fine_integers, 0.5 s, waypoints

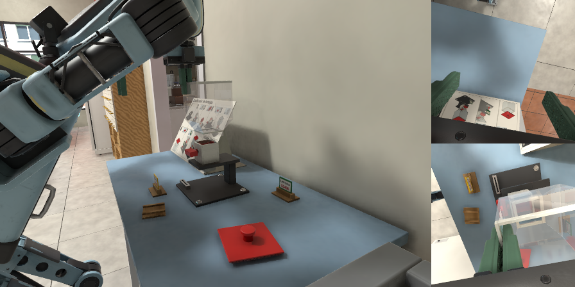R 466 -123 319, 0 -1 -100, 100 1 0, 3. L 333 276 315, 0 0 -100, 0 100 0, 110. Base. Camera 207 -829 338, 43 87 -24, 89 -45 -4
46604,-12335,31932,22060,22311,-109,266,33307,27583,31459,5,-31412,1,11000,0,0,0

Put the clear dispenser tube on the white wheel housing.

45758,-10360,31880,22156,22217,-108,0,33298,27548,31484,4,-31418,5,11000,0,-2,0
